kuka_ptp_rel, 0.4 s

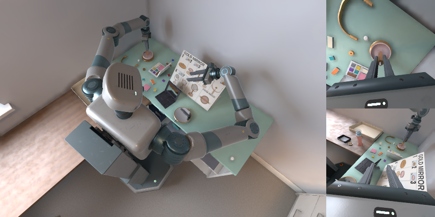R joints 67 38 -62 99 111 -68 -52, 594 -34 258, -13 78 -61, 98 20 5, 45. L joints 89 40 -107 46 102 -76 125, 751 499 110, 0 0 -100, 86 51 0, 18. Torso joints 706. Base. Camera -66 -281 1110, 36 27 -89, 59 -81 0

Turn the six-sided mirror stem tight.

R: PTP_REL {A1 -0.28, A2 -0.04, A3 -0.08, A4 -0.15, A5 -0.13, A6 0.12, A7 -0.29}
L: PTP_REL {A1 -1.07, A2 -0.18, A3 2.02, A4 -0.48, A5 -1.75, A6 -0.80, A7 -48.71}
L: GRIP(6.6)
SET_torso({t1 3.3})
